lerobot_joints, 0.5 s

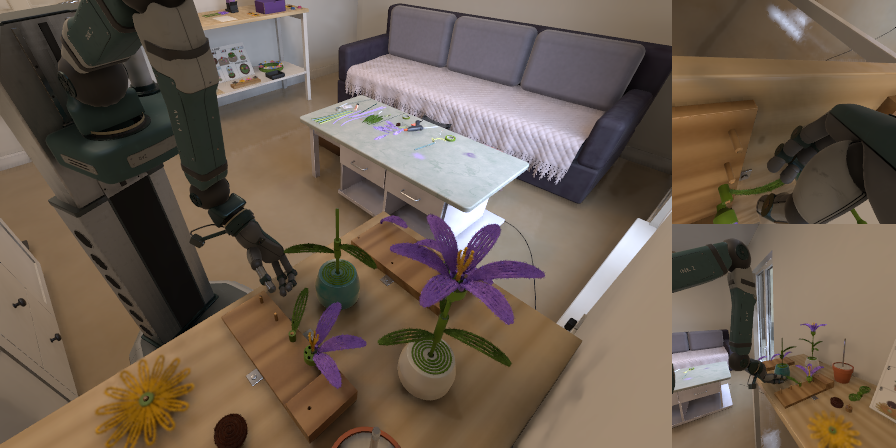R joints 6 51 137 -62 -119, 520 -82 901, 76 -60 -24, 32 67 -67, 22, tips 15 28 124, 24 65 126, 6 65 125. Torso joints 729. Base. Camera 823 -403 1443, -35 66 -66, 88 47 -1
{"j1.pos": 5.6, "j2.pos": 51.4, "j3.pos": 136.6, "j4.pos": -61.6, "j5.pos": -118.9, "grip.pos": 22, "thumb_x.pos": 14.9, "thumb_y.pos": 28.5, "thumb_z.pos": 124.5, "index_x.pos": 24.1, "index_y.pos": 65.0, "index_z.pos": 125.7, "middle_x.pos": 6.3, "middle_y.pos": 65.1, "middle_z.pos": 125.0, "t1.pos": 729.1, "forward.pos": 0.0, "left.pos": 0.0, "turn_left.pos": 0.0}

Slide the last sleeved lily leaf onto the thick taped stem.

{"j1.pos": 7.0, "j2.pos": 51.8, "j3.pos": 132.6, "j4.pos": -51.7, "j5.pos": -157.7, "grip.pos": 22, "thumb_x.pos": 15.4, "thumb_y.pos": 28.5, "thumb_z.pos": 123.9, "index_x.pos": 23.9, "index_y.pos": 65.1, "index_z.pos": 124.8, "middle_x.pos": 6.2, "middle_y.pos": 65.3, "middle_z.pos": 125.0, "t1.pos": 729.1, "forward.pos": 0.2, "left.pos": 0.0, "turn_left.pos": 0.0}
